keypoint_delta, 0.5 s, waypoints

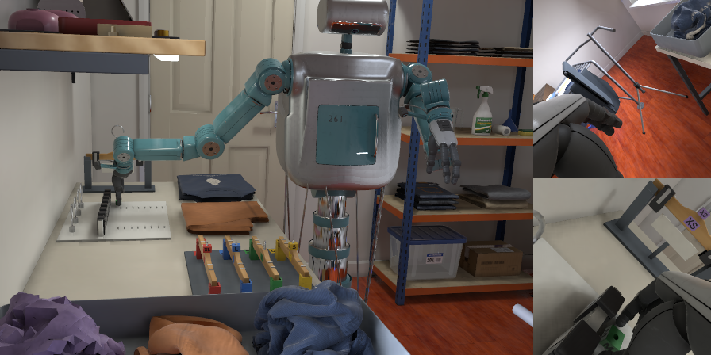R -495 523 1972, 0 100 0, -27 0 96, 20, tips 16 22 125, 16 71 126, 6 44 74. L 448 283 1443, 0 100 0, -15 0 99, 96, tips 15 12 123, 21 -106 124, 4 -106 125. Base. Camera 548, 1 21 98, 100 -4 0

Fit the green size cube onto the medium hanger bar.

R500501500498500509502500491t499506500i500493500m500500500 L500500500 B500500500
